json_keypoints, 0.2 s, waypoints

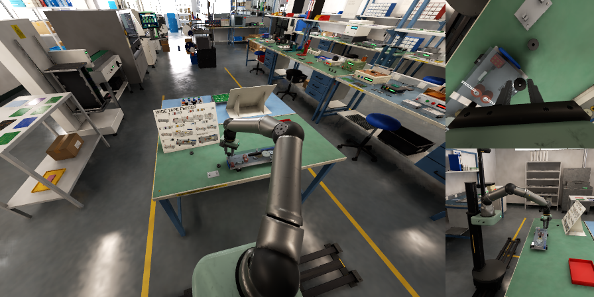R 660 -54 872, 0 0 -100, 62 79 0, 32. Base. Camera 13 132 1566, 70 -16 -70, -22 -98 0
{"arm": {"points": [659.2, -53.9, 991.5, 643.5, -74.8, 871.5, 675.8, -33.4, 871.6]}, "base": [0.0, 0.0, 0.000]}

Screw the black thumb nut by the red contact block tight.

{"arm": {"points": [658.5, -52.8, 991.6, 654.6, -62.1, 871.6, 663.4, -43.6, 871.6]}, "base": [0.0, -0.5, 0.000]}
